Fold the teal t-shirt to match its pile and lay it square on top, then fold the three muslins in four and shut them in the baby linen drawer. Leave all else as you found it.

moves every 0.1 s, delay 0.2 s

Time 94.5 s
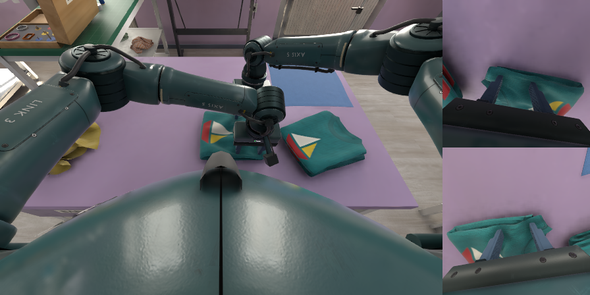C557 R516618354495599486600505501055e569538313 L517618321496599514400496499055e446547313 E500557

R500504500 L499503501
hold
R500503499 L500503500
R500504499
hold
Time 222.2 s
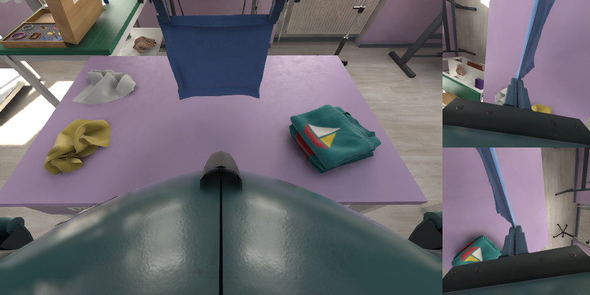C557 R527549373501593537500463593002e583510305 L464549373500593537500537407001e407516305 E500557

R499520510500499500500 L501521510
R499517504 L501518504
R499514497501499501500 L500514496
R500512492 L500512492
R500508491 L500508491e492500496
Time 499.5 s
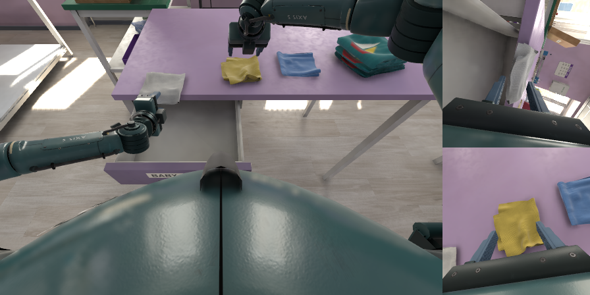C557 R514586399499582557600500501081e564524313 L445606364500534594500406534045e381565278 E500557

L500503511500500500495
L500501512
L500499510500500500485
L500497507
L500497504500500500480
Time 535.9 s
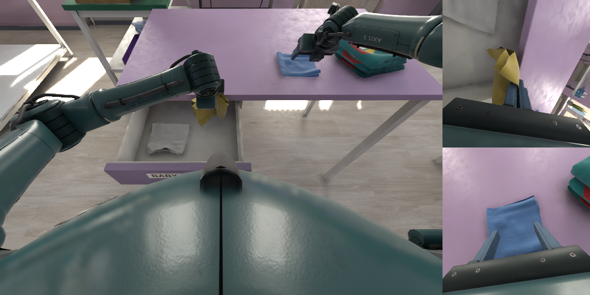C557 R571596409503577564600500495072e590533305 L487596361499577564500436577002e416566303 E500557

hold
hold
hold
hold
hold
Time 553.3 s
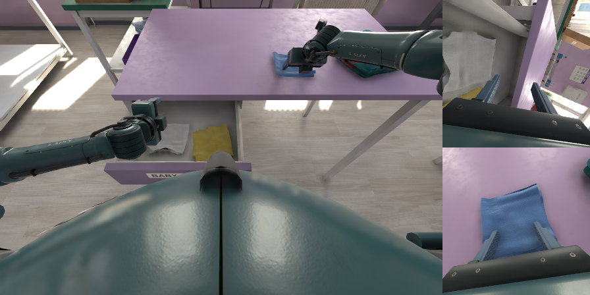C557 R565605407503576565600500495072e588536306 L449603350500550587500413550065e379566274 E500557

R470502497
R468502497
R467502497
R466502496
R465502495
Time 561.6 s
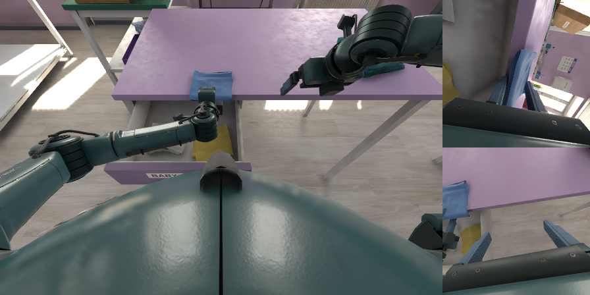C557 R551582347495587549600500509110e617522280 L487606372500534594500406534034e416580294 E500557

L500498498500500500484
L500499498
L500498498500500500486
L500499497
L500498498
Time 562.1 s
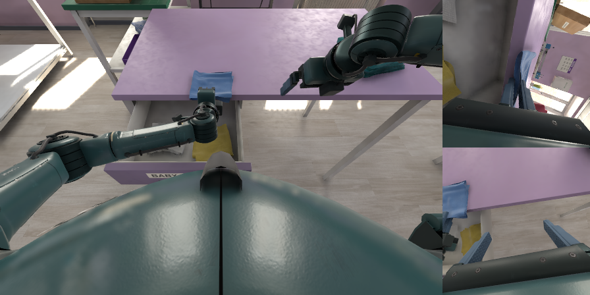C557 R551582347495587549600500509110e617522280 L486605371500534594500406534010e415580294 E500557

Le500497502
hold
hold
hold
hold
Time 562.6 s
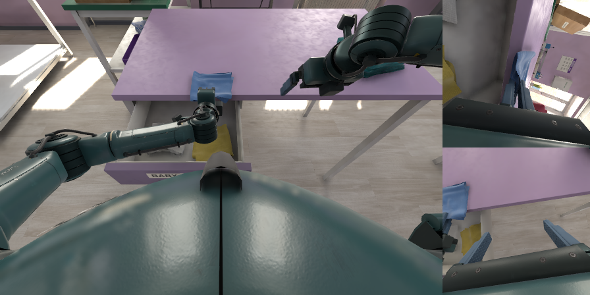C557 R551582347495587549600500509110e617522280 L486604370500534594500406534009e415580294 E500557

L501497497498500500500
L501494495496500500500
L500491494495500500500
L500491494495500500500
L500490494494500500500
L500490493494500500500
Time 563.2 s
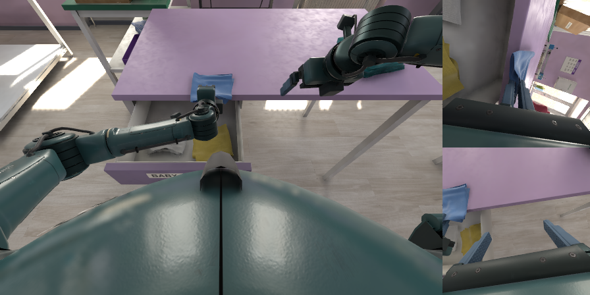C557 R551582347495587549600500509110e617522280 L486602368500540592500408540008e414579295 E500557

L500489493493500500500
L500488493493500500500
L500487493493500500500
L500486492493500500500
L500484492493500500500
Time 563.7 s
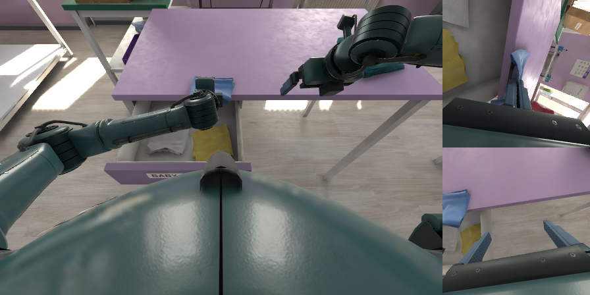C557 R551582347495587549600500509110e617522280 L487596364500550587500413550002e413576297 E500557

L500484492493499500500
L499483492492500500500
L499483492492500500500
L498484491493500500500
L498486488494500500500
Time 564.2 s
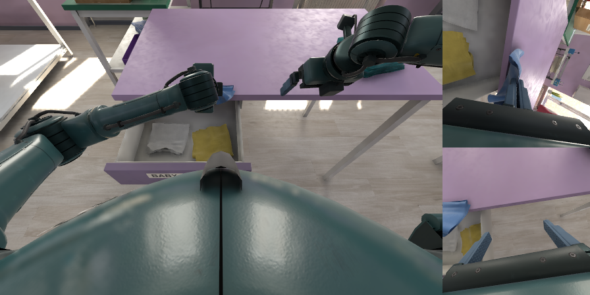C557 R551582347495587549600500509110e617522280 L486588360500561579500421561002e414572299 E500557

L495486485
L492486483
L488490486
L486495492
L484501496
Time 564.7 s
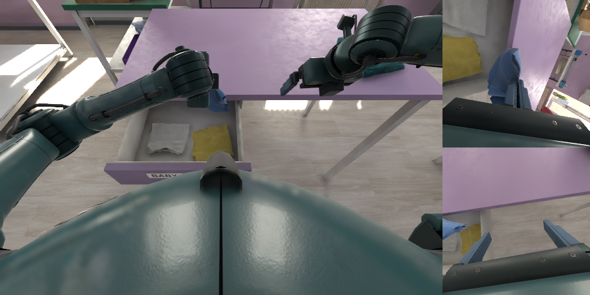C557 R551582347495587549600500509110e617522280 L484580353500566575500425566002e413569301 E500557

L482504499501500501500
L480507500
L479509500501500500500
L478509501
L478509501501500500500
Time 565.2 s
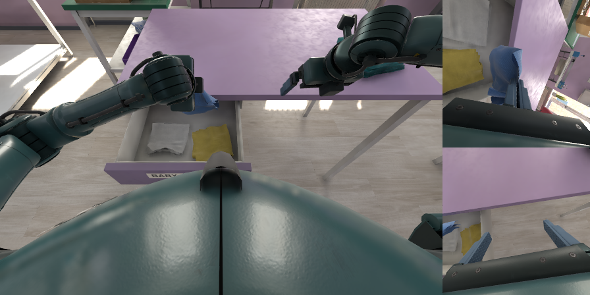C557 R551582347495587549600500509110e617522280 L474582351500565576501424565002e405569297 E500557

L479509501502500500500e479497486
L480508502
L481507503501500500500
L481507504
L481507505501500500500
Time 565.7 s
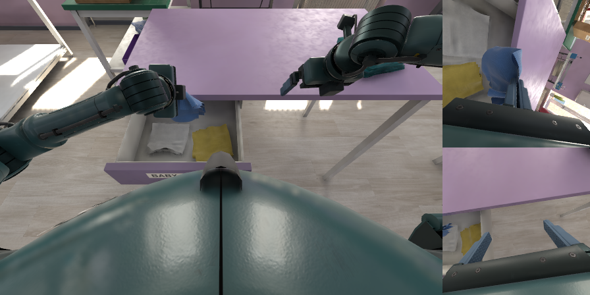C557 R551582347495587549600500509110e617522280 L464586352500564577500423564002e394568289 E500557

L482506506
L483507507501500500500
L484507507501500500500
L486507507
L487507507501500500500
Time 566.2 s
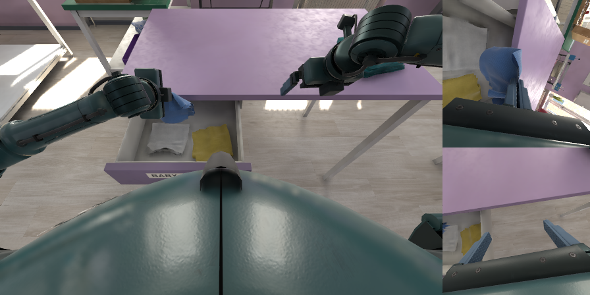C557 R551582347495587549600500509110e617522280 L454590355500562578500422562002e386567283 E500557

L489508508502500500500
L491507509503500500500
L492507510
L493507510502500500500
L496505506
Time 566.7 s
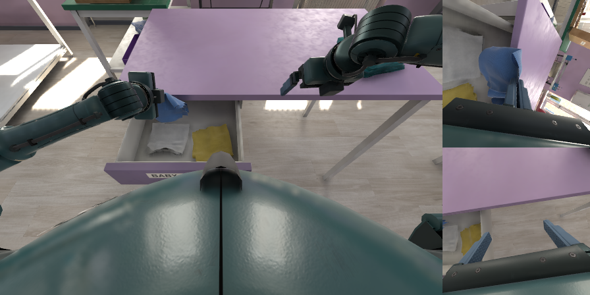C557 R551582347495587549600500509110e617522280 L448593360500560580500420560002e382567279 E500557

L498502502
hold
hold
hold
hold
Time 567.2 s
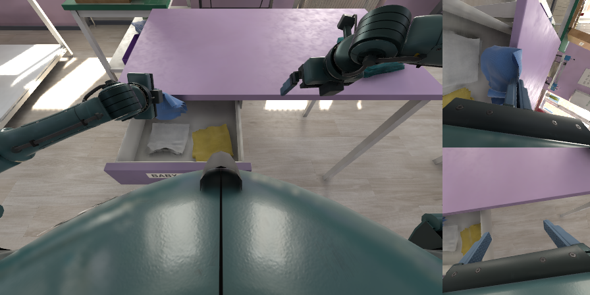C557 R551582347495587549600500509110e617522280 L446595362500558581500419558002e382567278 E500557

L501500500
L502500500
hold
hold
hold
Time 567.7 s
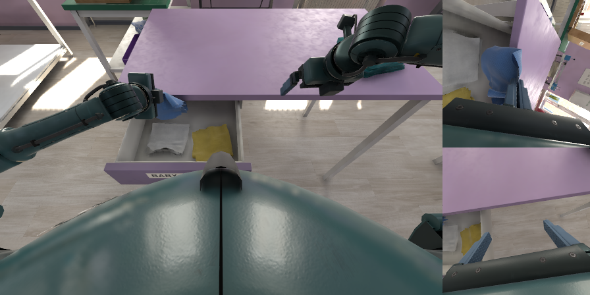C557 R551582347495587549600500509110e617522280 L447595362500558581500419558002e382567278 E500557

hold
hold
hold
hold
hold
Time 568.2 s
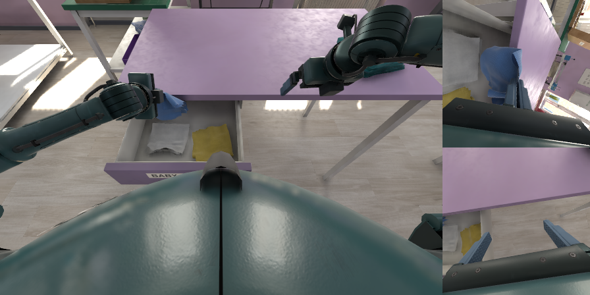C557 R551582347495587549600500509110e617522280 L447595362500558581500419558002e382567278 E500557

hold
hold
L499506502501500500500
L499513504503499500500
L499516504503499500500
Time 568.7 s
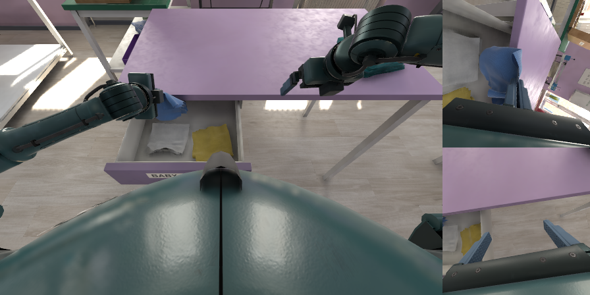C557 R551582347495587549600500509110e617522280 L447595362500558581500419558002e382567278 E500557

L499515501502500500500
L499513496500500500500
L499513491497500500500
L500512485495500500500
L500511480494500500500
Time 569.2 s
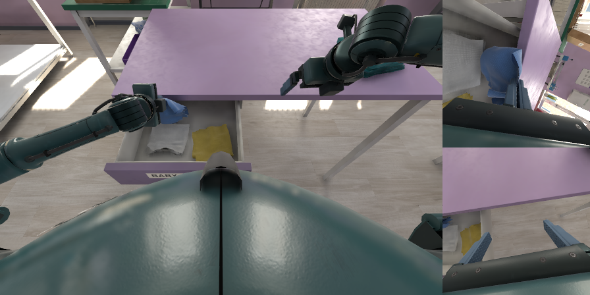C557 R551582347495587549600500509110e617522280 L446603362499556583500417556002e383571276 E500557

L500510479494500500500
L501510480494500500500
L501509483493500500500
L500509486492500500500
L500509487491500500500
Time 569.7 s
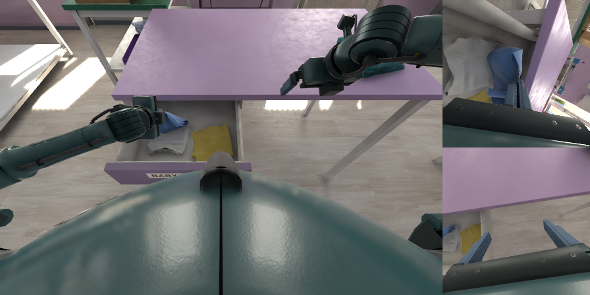C557 R551582347495587549600500509110e617522280 L446608353499564577500423564002e381571273 E500557

L500508488491500500500
L500507489492500500500
L500507490492500500500
L500507491491500500500e500495504
L500506492491500500500
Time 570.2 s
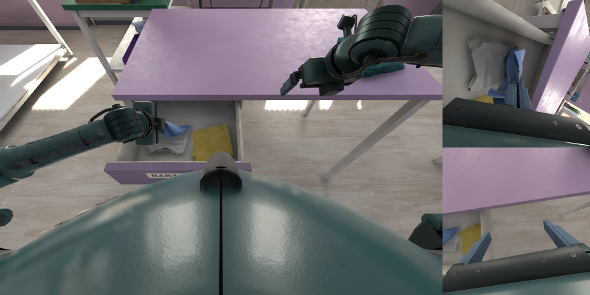C557 R551582347495587549600500509110e617522280 L446613346499575566500434575002e380570273 E500557

L500506492491500500500
L500507491491500500500
L500507492492500500500
L500507492492500500500
L500507493492500500500
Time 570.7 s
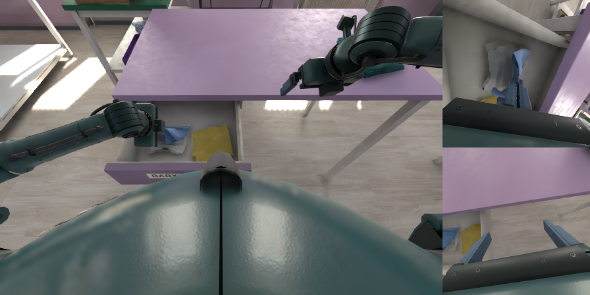C557 R551582347495587549600500509110e617522280 L446616341499585553500447585002e381569274 E500557

L500507493492500500500
L500507494492500500500
L500506494493500500500
L500506494493500500500
L500506495493500500500
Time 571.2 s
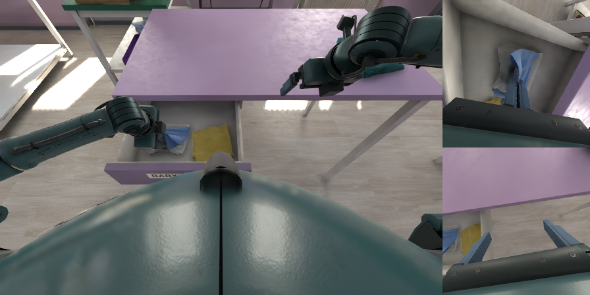C557 R551582347495587549600500509110e617522280 L446620338499591541500459591002e382569276 E500557

L500506495494500500500
L500505496495500500500
hold
L500501499
hold
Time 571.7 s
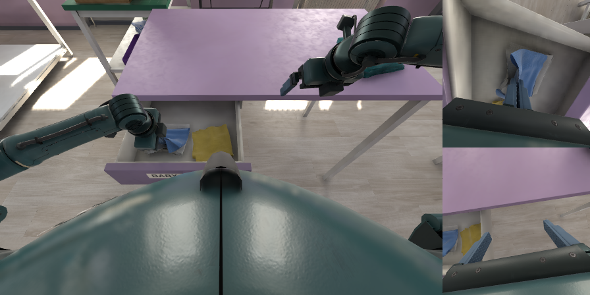C557 R551582347495587549600500509110e617522280 L446623335499595531500469595002e383569277 E500557

L500500500499500500500
hold
hold
hold
hold
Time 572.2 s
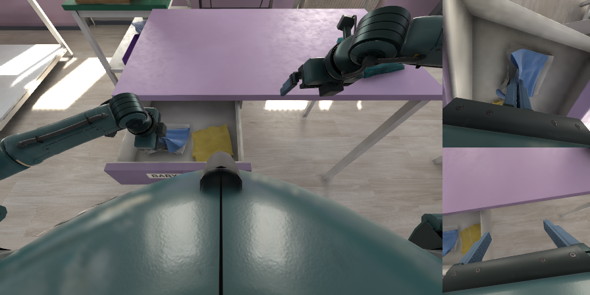C557 R551582347495587549600500509110e617522280 L446623335499595531500469595002e383569277 E500557

hold
L500501499
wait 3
L499502500499500500500
L499504499498500500500
L499507498497500499500
L500507497496500499500
L499507498496500500500
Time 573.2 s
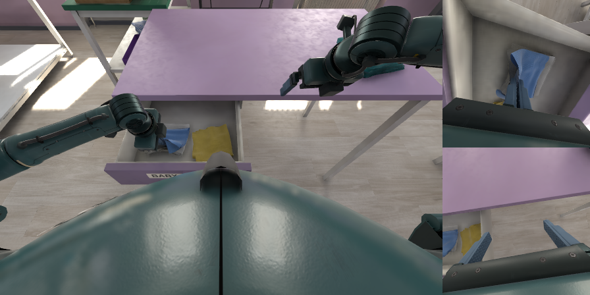C557 R551582347495587549600500509110e617522280 L446624335499596529500471596002e383570277 E500557

L500507498496500500500
L500507498496500500500
L500506498497500500500
L499503498498500500500
L499501499
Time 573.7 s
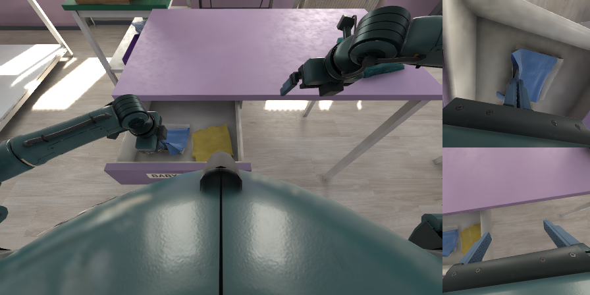C557 R551582347495587549600500509110e617522280 L446628334500597523500477597002e384571277 E500557

hold
hold
hold
L500499498498500500500
L500498495496500500500
L500497494495500500500
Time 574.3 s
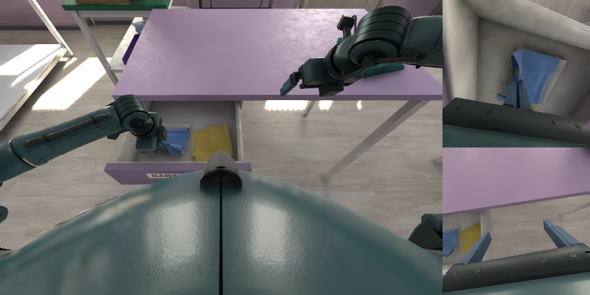C557 R551582347495587549600500509110e617522280 L446628333500598521500479598002e384571277 E500557

L500498494495499500512
L500498496
L501499498498500500520
L500498499
L500499500500500500519
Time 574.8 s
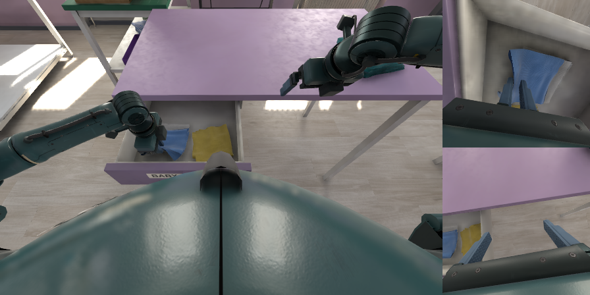C557 R551582347495587549600500509110e617522280 L446627331500599514499486599014e384570278 E500557

L500499499
L500499499500500500520
L500498499
L500498499500500500520
hold
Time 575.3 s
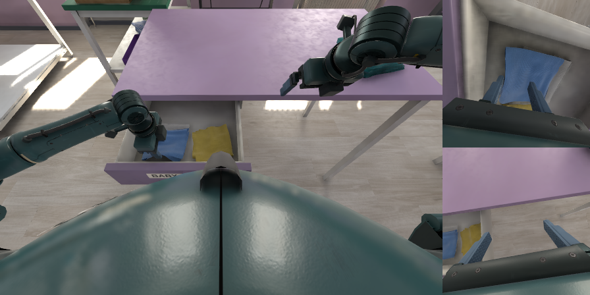C557 R551582347495587549600500509110e617522280 L446627330500599514499486599055e384570278 E500557

L500499499500500500519
L500499499
L500498499
hold
hold
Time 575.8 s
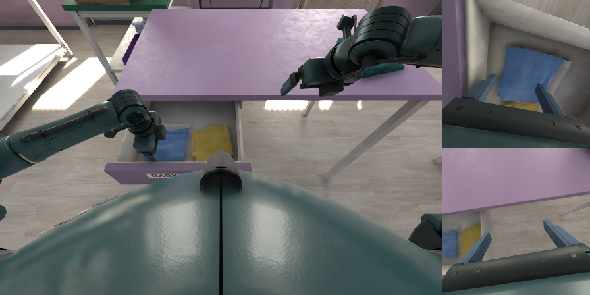C557 R551582347495587549600500509110e617522280 L446626330500599514499486599084e384570278 E500557

hold
L500489502503500500493
L500477504506500500486
L500472505507500500500
L500475505508501500496
L501477505509501499500
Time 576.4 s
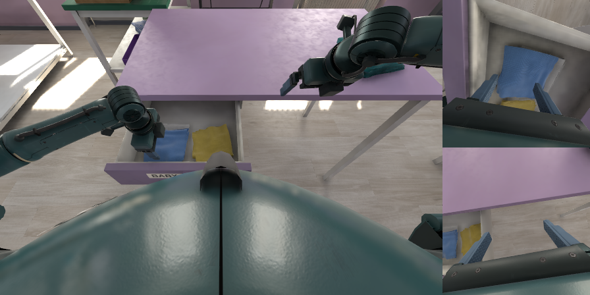C557 R551582347495587549600500509110e617522280 L446621330500598518499482598070e383568278 E500557

L501479504510502498497
L503480504511502497500
L503482504511502496496
L505483504512502496500
L505483503512502496496
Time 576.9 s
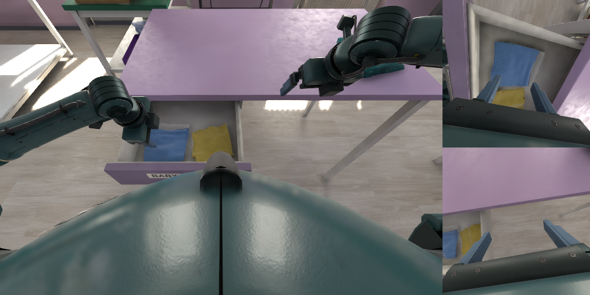C557 R551582347495587549600500509110e617522280 L446609333503594534501466594063e379565276 E500557

L506484503512502496500
L506485503513502496496
L506487503513503496500
L506488502513503496497
L505490502514503496500
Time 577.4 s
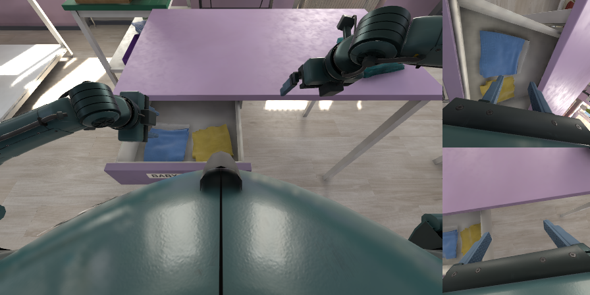C557 R551582347495587549600500509110e617522280 L449600335511584554501446584051e376563271 E500557

L505492500513503496497
L504493498513504496500
L504493496514505496497
L503493493514506497500
L503493492513506497497
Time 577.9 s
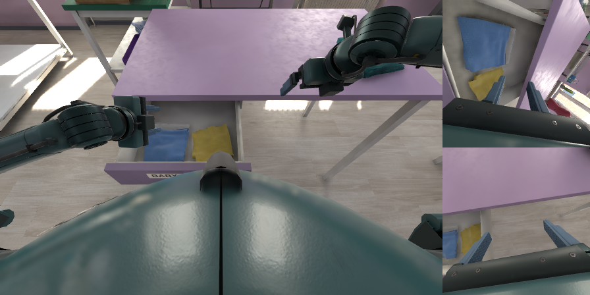C557 R551582347495587549600500509110e617522280 L452595335520568571500428569045e372562264 E500557

L503494490513506496500
L504495489513505496500
L504496487514505497500
L504496486514506497495
L504498484514506497500
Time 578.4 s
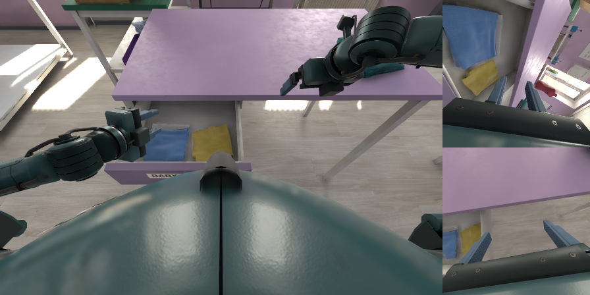C557 R551582347495587549600500509110e617522280 L453592330532547582501413549039e368560253 E500557

L503499482514506497497
L504502476513507497500
L504505470513507498500
L505508466511507498500
L504510466509507499500e498495490
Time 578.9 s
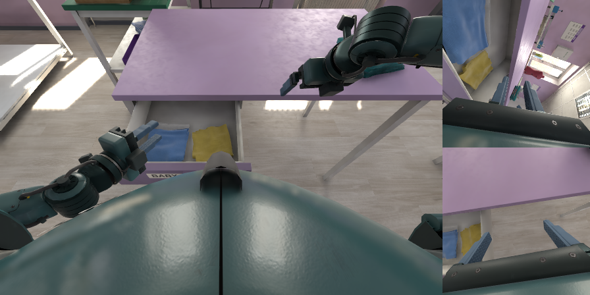C557 R551582347495587549600500509110e617522280 L455592321543524587500404527031e365558243 E500557

L503514466506507499500
L502519467503506499500
L501522470501505499500
L501525475499505499500
L500528480496505499500
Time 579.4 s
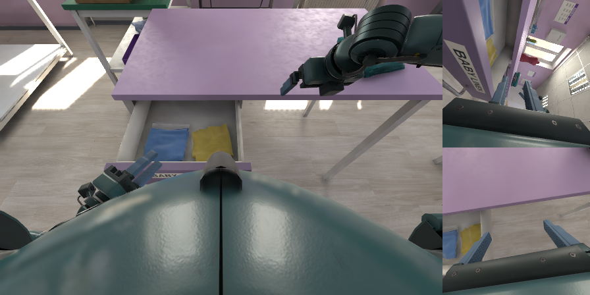C557 R551582347495587549600500509110e617522280 L457598303553512584500401514031e364555237 E500557

L498531485493505499500
L497532489491505499500
L497532492490504499500
L498529495490504499500
L498526497490504499500
